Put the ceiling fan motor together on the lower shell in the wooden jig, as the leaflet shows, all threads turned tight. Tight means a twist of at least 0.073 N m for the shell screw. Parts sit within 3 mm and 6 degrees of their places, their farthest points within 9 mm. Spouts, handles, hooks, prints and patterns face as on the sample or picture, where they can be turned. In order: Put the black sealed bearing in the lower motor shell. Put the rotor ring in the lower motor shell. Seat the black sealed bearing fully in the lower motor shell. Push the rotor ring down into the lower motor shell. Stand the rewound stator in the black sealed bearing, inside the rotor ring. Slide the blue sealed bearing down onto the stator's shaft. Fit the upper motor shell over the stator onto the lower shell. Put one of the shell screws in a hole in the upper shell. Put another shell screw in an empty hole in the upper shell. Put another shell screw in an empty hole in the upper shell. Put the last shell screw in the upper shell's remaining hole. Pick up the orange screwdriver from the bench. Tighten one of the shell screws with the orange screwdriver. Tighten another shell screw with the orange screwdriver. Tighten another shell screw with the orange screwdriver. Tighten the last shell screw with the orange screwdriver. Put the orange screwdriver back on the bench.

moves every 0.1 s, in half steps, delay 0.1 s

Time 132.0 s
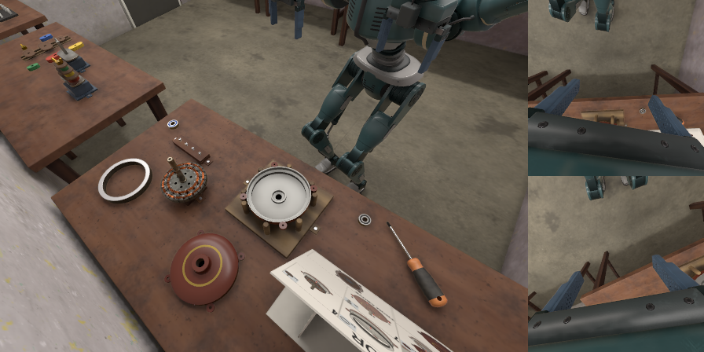C556 R510591445500600500555500417110e494549517 L575588389499600500557500418110e648543376

hold
R500494500 L500494500
R500482500e500482500 L500480500e500482500
R500466500e500464500 L500466500e500464500
R500462500e500458500 L500462500e499458498
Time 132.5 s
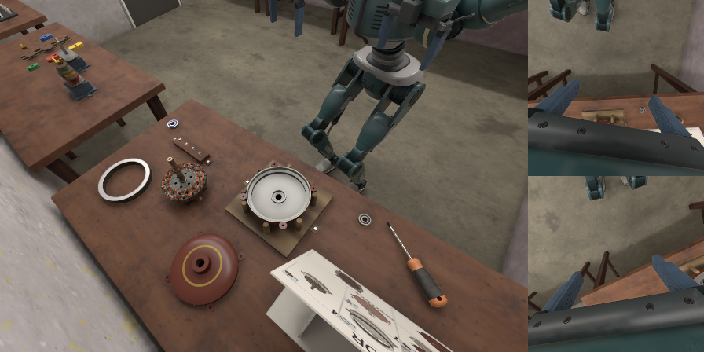C556 R509588445500600500555500417110e495545517 L575583389499600500557500418110e648539376

R500470500e500468500 L500470500e500466500
R500484500e500484500 L500484500e502482499
L500496500
R500500500
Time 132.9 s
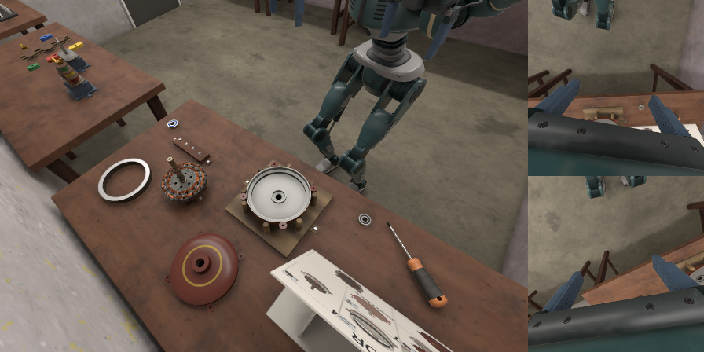C556 R510583445500600500555500417110e494541517 L575580389499600500557500417110e648534376

hold
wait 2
L502500499500498500500
L504500495500496500500
L507498490501494502500
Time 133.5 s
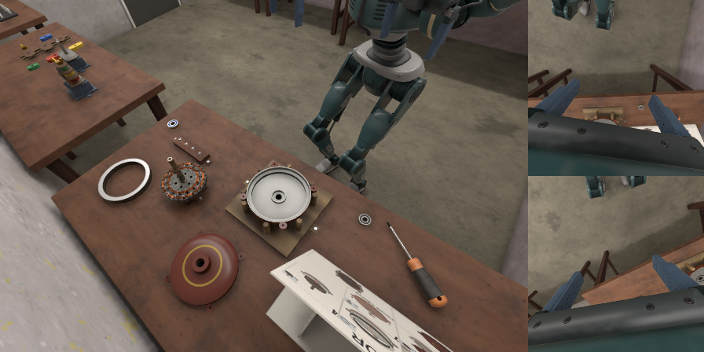C556 R509583445500600500555500417110e494541517 L575580388499600500558500418110e648535376

L510498487500490503500e518506504
L515500484500486503500e522504506
L517500480501484502500e525506506
L520500477502482503500e528512504
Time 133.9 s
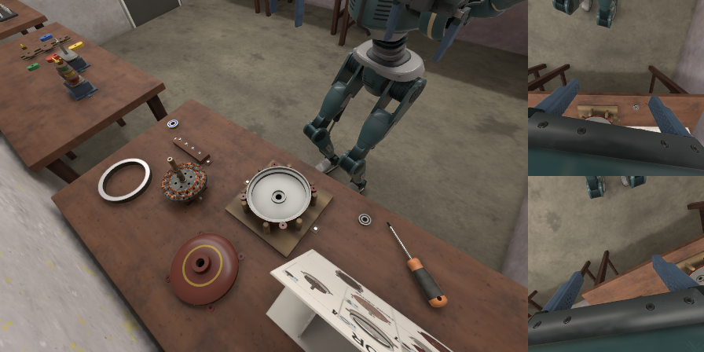C556 R510583445500600500555500417110e494541517 L578579385498600500565502424110e652536377

L522502476504480505500e534516505
L525502474504478505500e536520505
L527506472505476506500e536524505
L528508474505474506500e536528505
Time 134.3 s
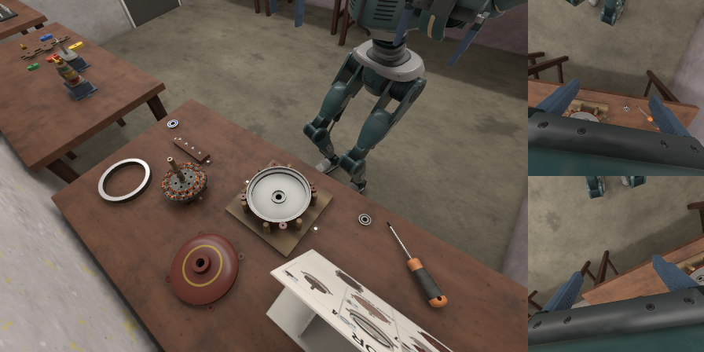C556 R509584445500600500555500417110e494541517 L583580380493600503576507435110e660541378

L528510474506474505500e535530504
L528514477509474506500e535534504
L526518478512472506500e534538502
L523522480512474506500e532544499
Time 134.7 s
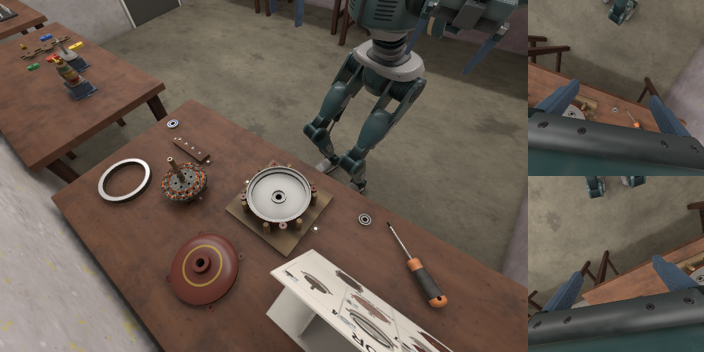C556 R509583445500600500555500417110e494541517 L589583375488599508586515451110e667548379

L521524482512476506500e528548497
L515528486515478506500e522548496
L508530491516478505500e517552492
L504532495515480504500e509554488
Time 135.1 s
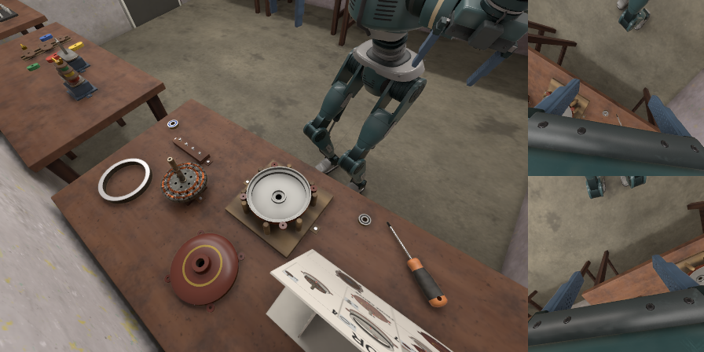C556 R510583445500600500555500417110e494541517 L592589372481597516592523468110e672559377

L499534498517484502500e502552486
L492534503516486501500e498552484
L486534508516488501500e488550481
L481532512514490499500e482546479
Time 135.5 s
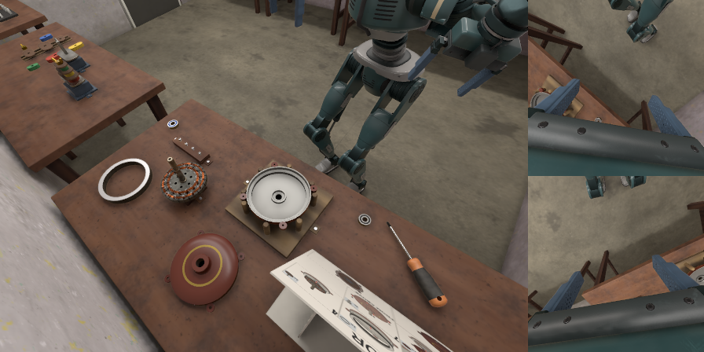C556 R510583445500600500555500417110e494541517 L590596373478594525594527480110e672569374

L478530514512494496500e474540475
L472526516511496494500e469534476
L469524518508498494500
L469522518507498492500
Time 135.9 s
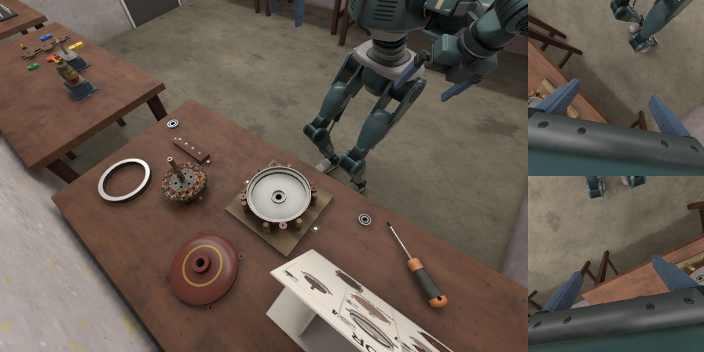C556 R509584445500600500555500417110e494541517 L584602376480593531596525486110e665577369

Re500500500 L470518520504498492500e460512477
L470516520500500490500e460502480
Re500498500 L470512520496500488500e456492478
L472512519495500486500e456488481
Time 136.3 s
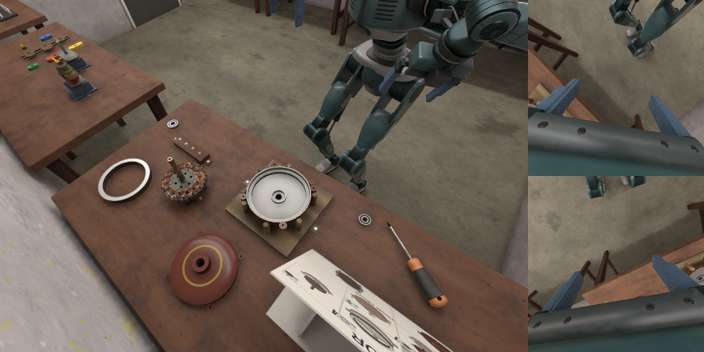C556 R510583445500600500555500417110e494540517 L578605380487594531597518486110e657578365

Re500496500 L478508514493500488500e461484484
Re502498499 L481506512492500489500e463480487
L483504508489498488500e466474491
L487502502488496487500e467470492
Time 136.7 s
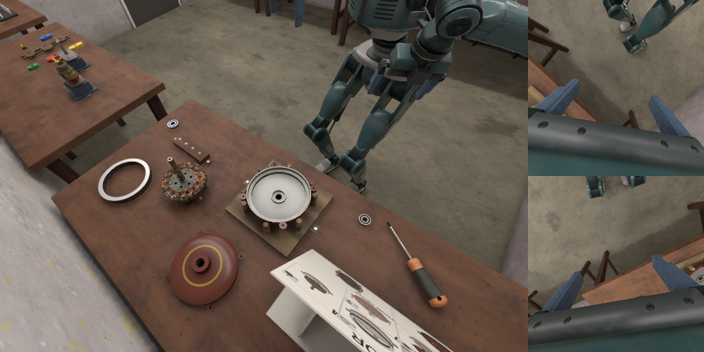C556 R509584445500600500555500417110e495540517 L574606382496597525599508486110e649574362

L490500500486496488500e471470494
L494500499486496488500e475470496
L496500498487496490500e479472498
L498498494486496491500e483470500
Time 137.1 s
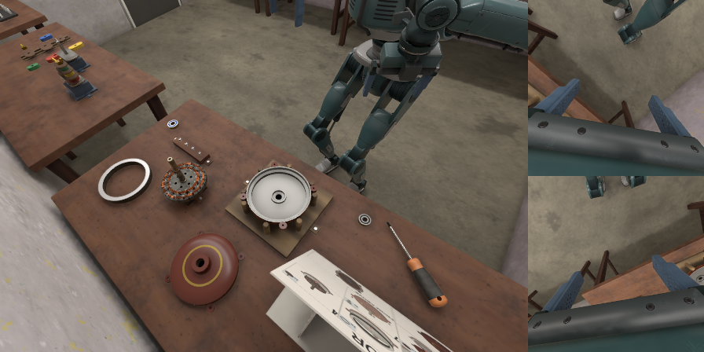C556 R510583445500600500555500417110e495540517 L572606382504599515599498489110e643568361

L498496491486494491500e484470502
L501496492487494492500e488470504
L501496492490494493500
L502496493491496494500e492478503
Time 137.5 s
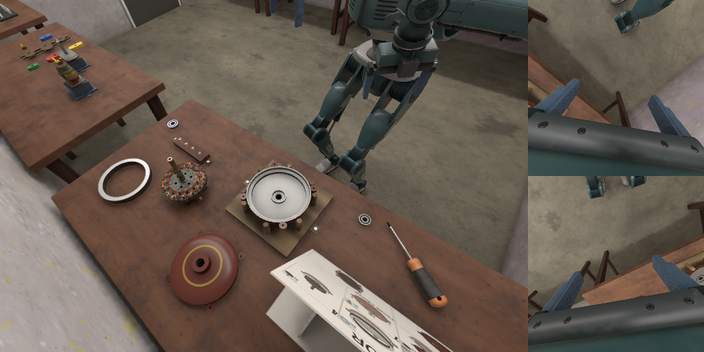C556 R509583445500600500555500417110e495540517 L572605380509599506599491494110e641562361

L502496493491496494500
L502496493492496496500e498482504
L501498494495496496500
L500498497
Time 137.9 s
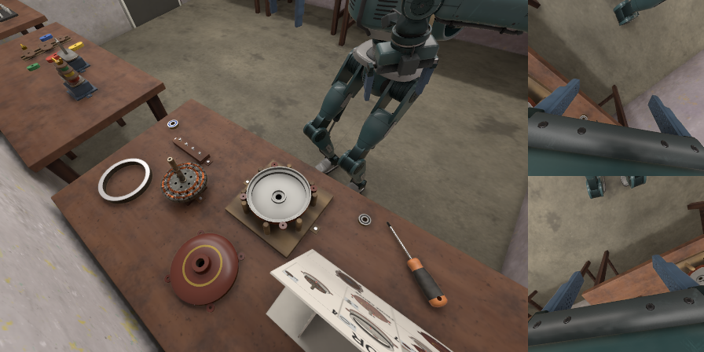C556 R509583445500600500555500417110e495540517 L573604379512599500599488498110e640559362

L502498499497500500500
hold
L500500500
hold
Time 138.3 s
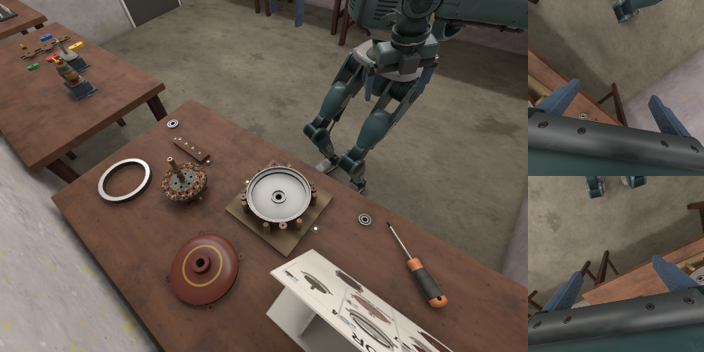C556 R509583445500600500555500417110e495540517 L573604378512599499599488498110e640559362

hold
B503501501
B509503504
B519507508
B529510513
B538514517
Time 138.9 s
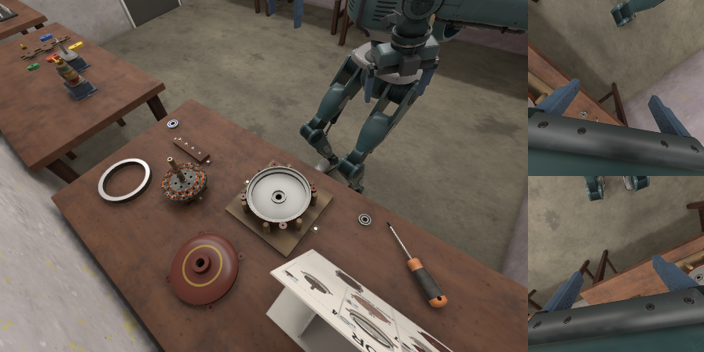C556 R507583439500600500557500418110e490540509 L572604374512599499599488499110e638559357

B545517520
B552519523
B558521526
B562523528
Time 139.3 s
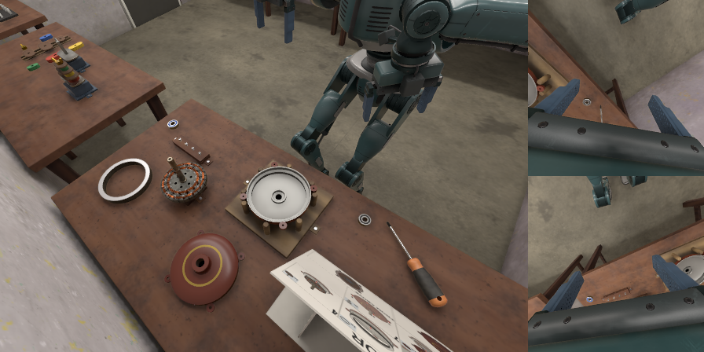C556 R498583416500600500562500421110e476540483 L567604355512599500599488505110e634559341

B566525529
B567525530
B566525530
B565524530
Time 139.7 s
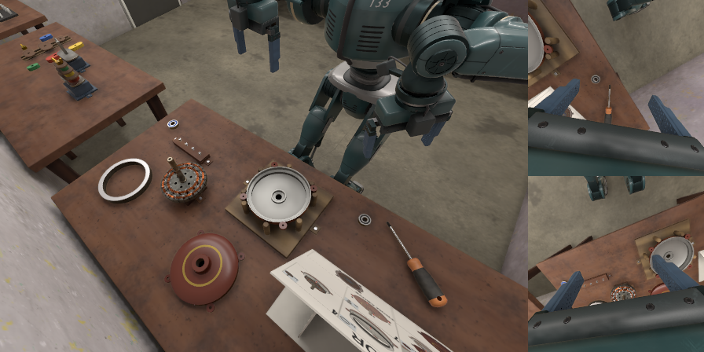C556 R487584379500600500569500428110e460540448 L561604325512599501598488515110e630559320

B562523528
B558521526
B553520523
B546517520
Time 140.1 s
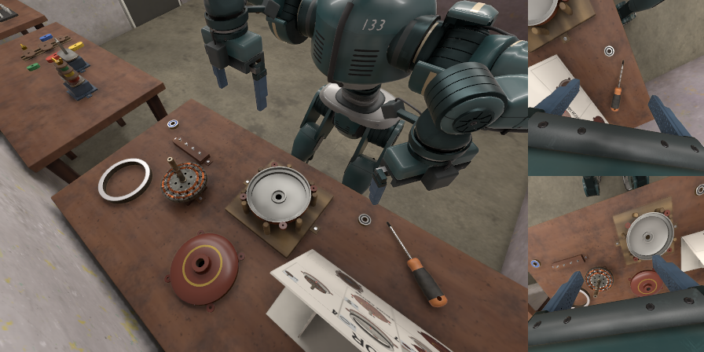C556 R481584352500600500574500433110e449540415 L559604303512599502597488522110e628559301

B537514517
B529510514
L501498502500500500500 B520507509
B510503504
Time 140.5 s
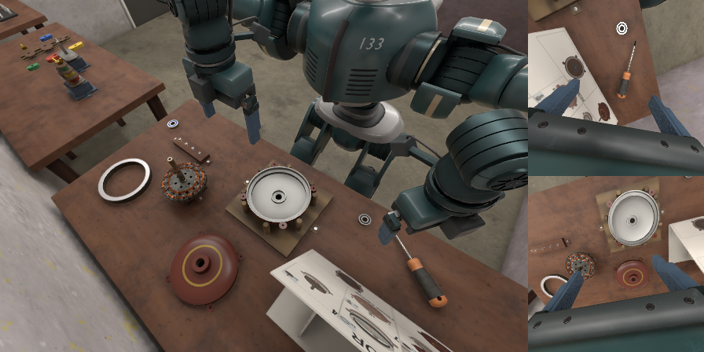C556 R479584332500600500577500436110e444540398 L559604287512599503596488526110e627559291

hold
hold
hold
hold
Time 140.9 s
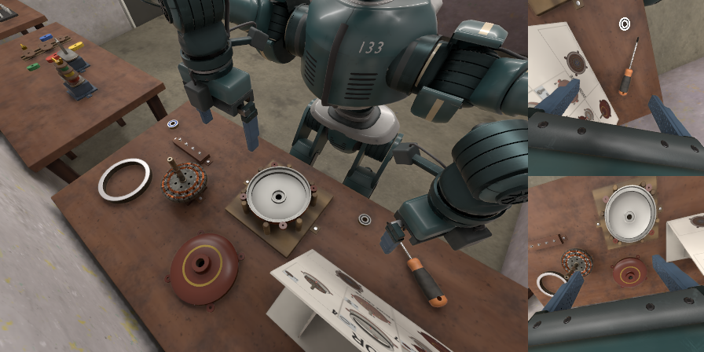C556 R479583333500600500577500436110e444540397 L559604287512599503596488526110e627559291

hold
hold
hold
E490508
E466525
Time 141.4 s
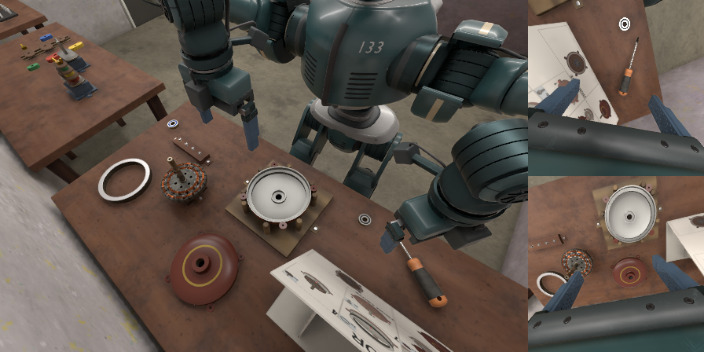C556 R479583332500600500577500436110e443540397 L559604287512599503596488526110e627559290

E439546
E425556
E434550
hold
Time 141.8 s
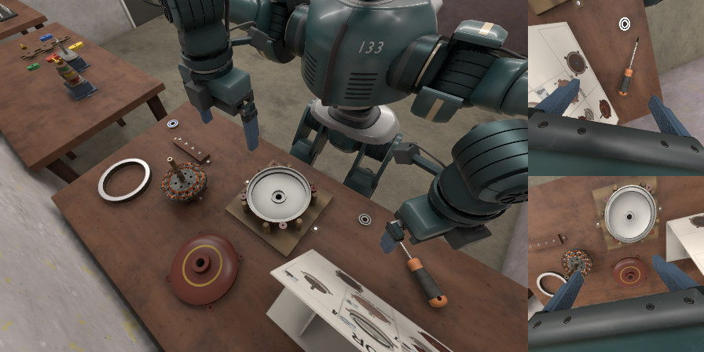C556 R479583332500600500577500436110e443540397 L558604287512599503596488526110e627559290

hold
hold
hold
hold
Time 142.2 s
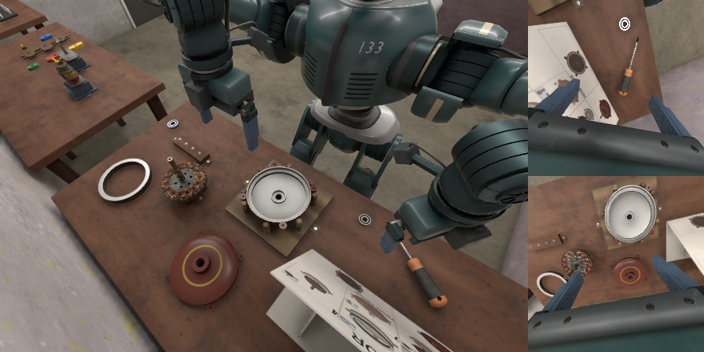C556 R479583332500600500577500436110e443540397 L558604287512599503596488526110e627559290

hold
hold
R516512497500508497460 L503504500499486498460
R535526495501520494460 L507510499496470498460
R558544492501532489460 L512518498496454498460
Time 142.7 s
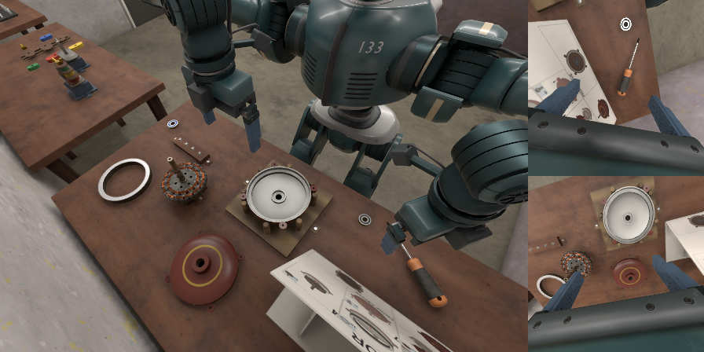C556 R482586332502600500573499432110e444541396 L559605287512599503592488536100e628559290

R575554488500542484500 L513524500493438498460
R587562486502548483500 L516526500492428496460
R590566486500550482500e516510466 L516526500492426496468e516510507
R591568485500550482460e518508468 L516526500492426496500e518508509
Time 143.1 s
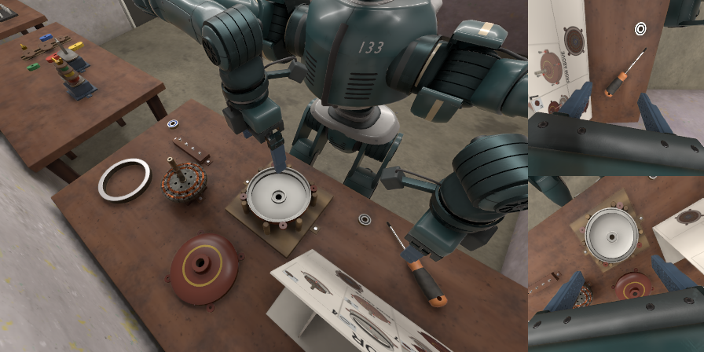C556 R501600329515599498542492410094e446543389 L563611287512599503560490579059e631562292

R591568485500550482460e519510464 L517526499492424496500e515512509
R590566484500550482463e522512461 L517526499492426496500e516514507
R589566482500552482500e527512460 L516528500492426496500
R589564482500552482500e533510458 L514526499490426498500
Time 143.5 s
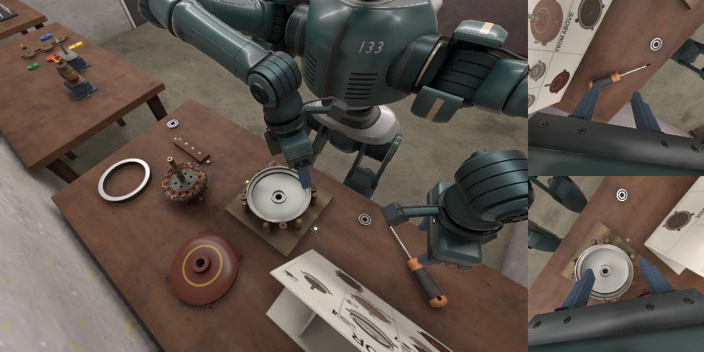C556 R520614325526596492506490401058e451546381 L566617286512599503510496599050e634564293

R590566484500552482500e540506457 L517526499492424496500
R589564482500550482500e549502455 L517526499492426496500
R589566482499550480500e560498454 L516528500492424496500
R587566481499550480500 L514526499492424496500
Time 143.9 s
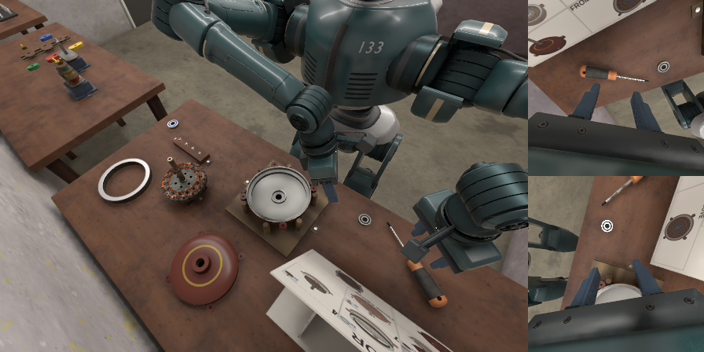C556 R536626322533593484474492404052e462546371 L569621286512599503464501593050e637568295

R587566483500552482500 L517526499492424496500
R583564482502550483500 L517526499492424496500
R574564483500544484500e595502461 L517526499492424496500
R548556489500528490500e557524469 L517526499492424496500
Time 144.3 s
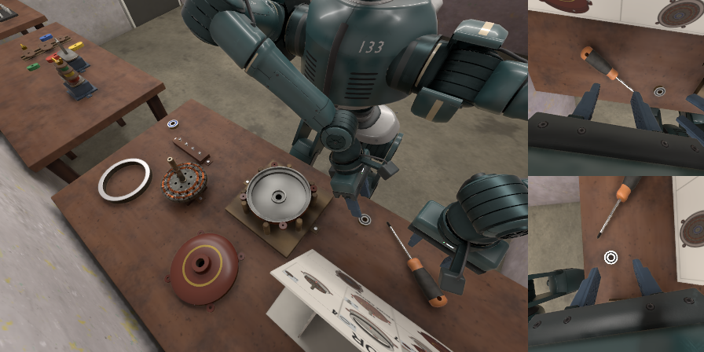C556 R553640319536589473442499419052e481545362 L572627286512599504421507561050e640571296

R523546494498514494500e519536476 L516526500490424498500
R505526496 L514526499490424498500
L516528500492424496500
R499500498 L517528499493428495500
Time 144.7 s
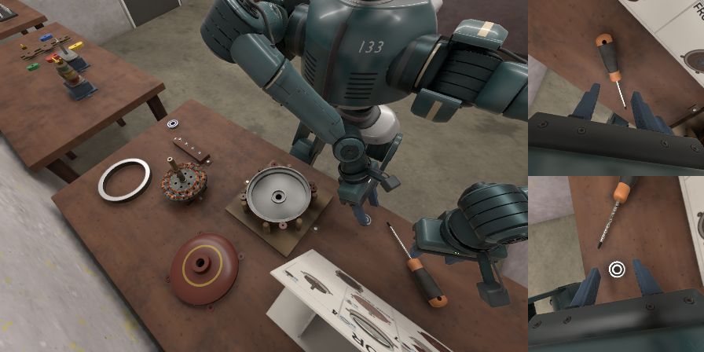C556 R556646319537588470437500422052e483550359 L576633286512599503401511511050e644575299

L516528500492432496500
L510536500495452497500
L506540501497474500500
L502528499499490498500
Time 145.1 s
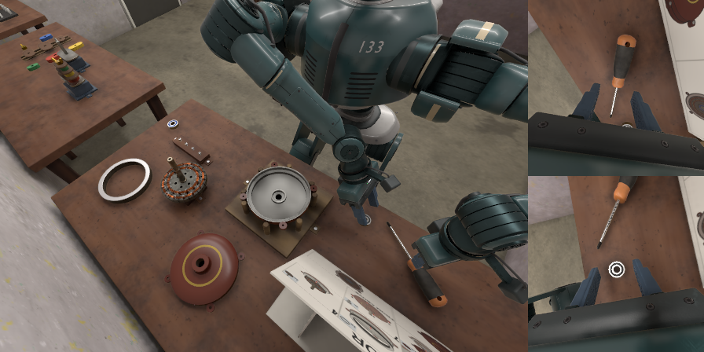C556 R556646318537588470437500422052e483550359 L578640286512599503404512475050e645577300

L500510500
L500502500500500500500
hold
R503502500
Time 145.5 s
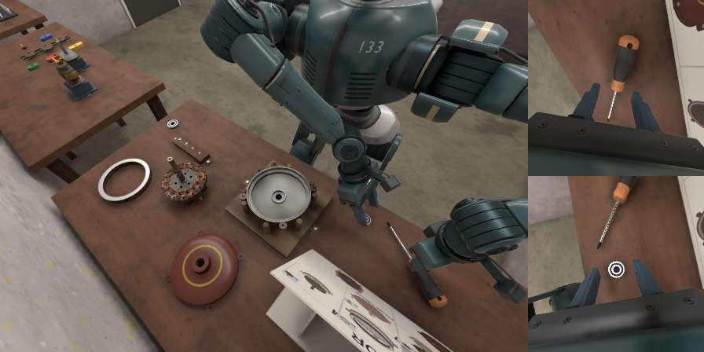C556 R556646318537588470437500422052e483550359 L578641286512599503404513474050e645577300

R503512500e499514496
R506522501e495528491
R506532501e491544486
R504536499e489548486
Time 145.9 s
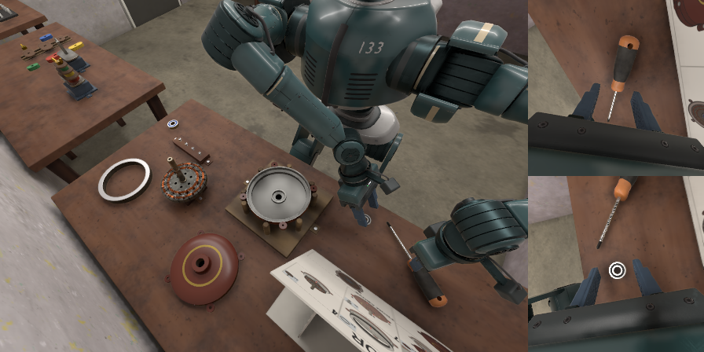C556 R557651318537588470437500422052e483555357 L578641286512599503404512474050e645578300

R503536500e488548489
R501526502e492536494
R498514501e493518498
hold
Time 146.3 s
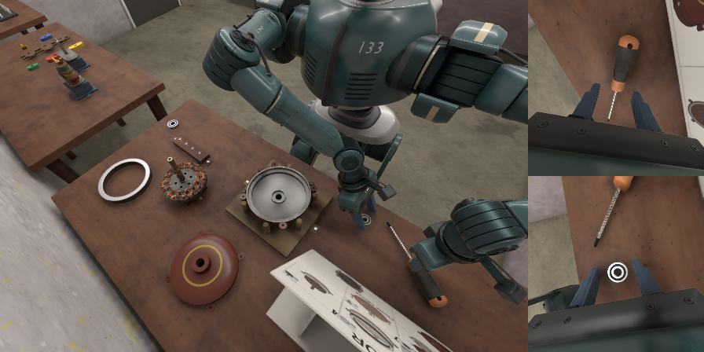C556 R557656319537588470437500422052e481563356 L578641286512599503404512474050e645578300

hold
L500500500
R500500500501500502460
R500500500501500502460
R502500499500500500460
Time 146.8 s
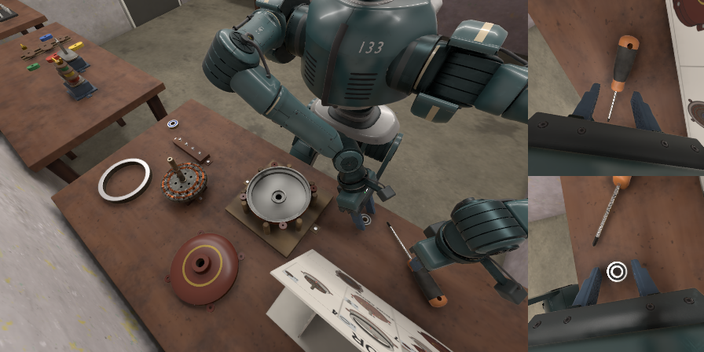C556 R557656318536588470437500422035e481563356 L578641286512599503404512474050e645578300

R500500500500500500461
hold
R500500500
R500496500
R500482500e481502505
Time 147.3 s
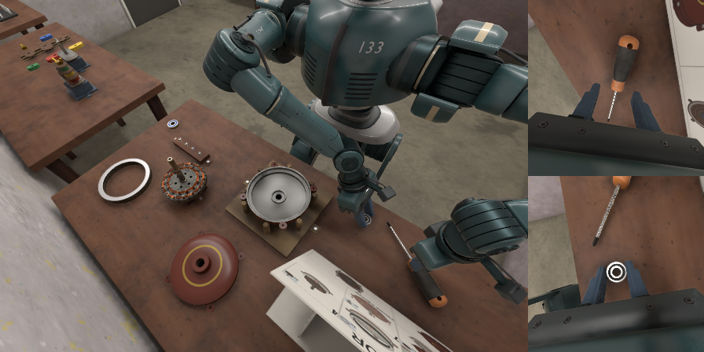C556 R557656318536588470437500422030e481562356 L578641286512599503404512474050e645578300

R494462502e468500511
R468446508
R439438514
R420436519
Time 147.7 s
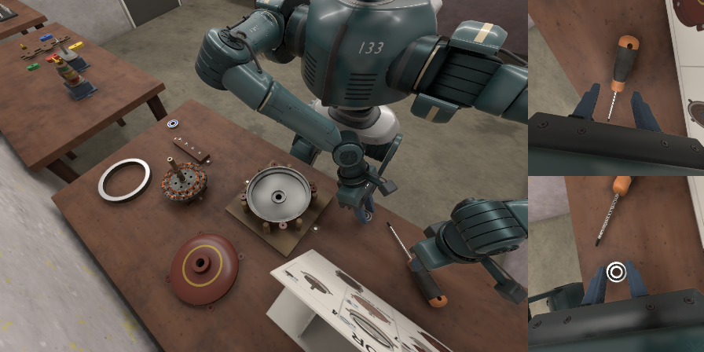C556 R553647319536588470437499422030e472559360 L578641286512599503404512474050e645578300

R412440522502500499500
R408446523
R402452523
R398462524e419486581
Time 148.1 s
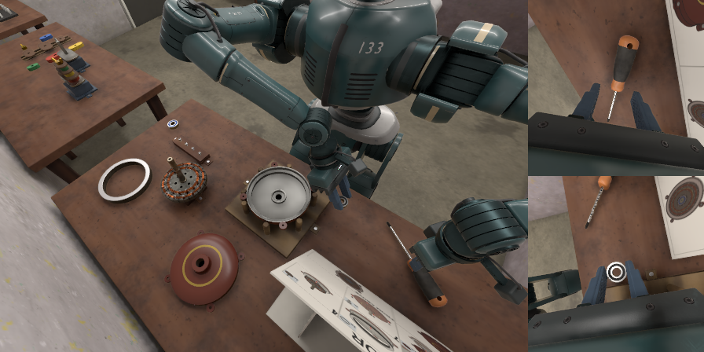C556 R535635324537588470437500422030e454552375 L578641286512599503404512474050e645578300

R396474525e426494583
R395486526
R393498527
R406518524
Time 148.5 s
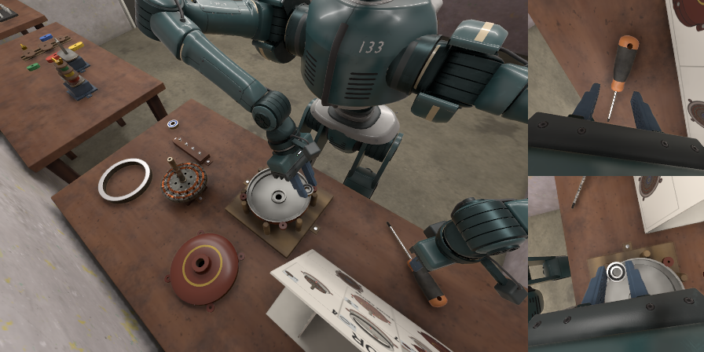C556 R513630329537588470437500422030e439553393 L578641286512599503404512474050e645578300

R427534518
R459542510
R484540503
R497526500
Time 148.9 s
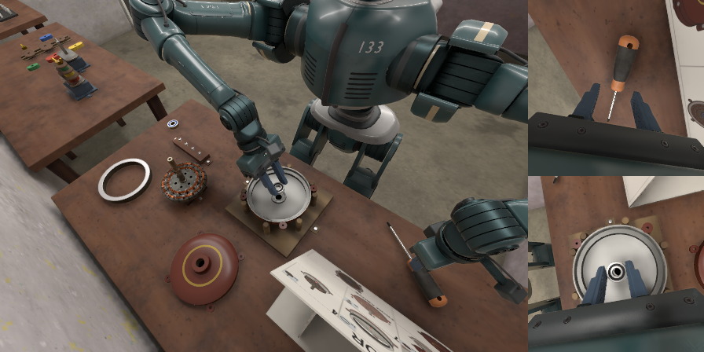C556 R500637332537588470437500422030e433560399 L578641286512599503404512474050e645578300

R502510499
hold
hold
R504510502
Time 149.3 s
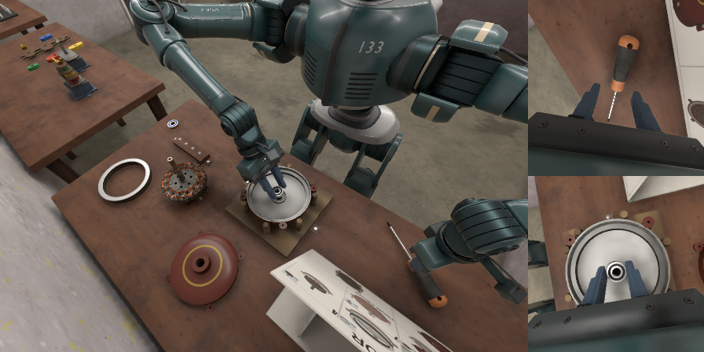C556 R500639332537588470437500422030e434560399 L578641286512599503404512474050e645578300

R507518502
R506518501e506502488
R502510499
hold
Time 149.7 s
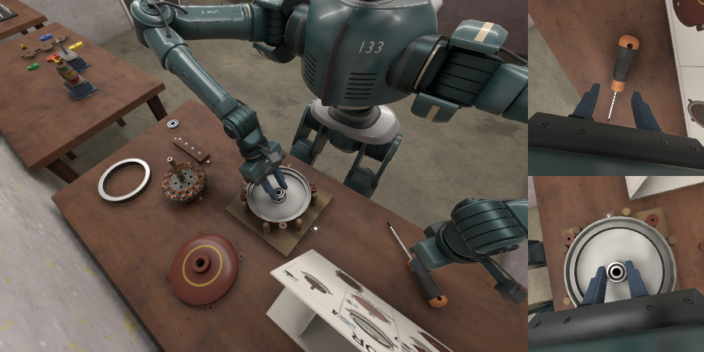C556 R501642332537588470437500422030e434561397 L578641286512599503404512474050e645578300

hold
hold
R498502501
R498504501
R498506501
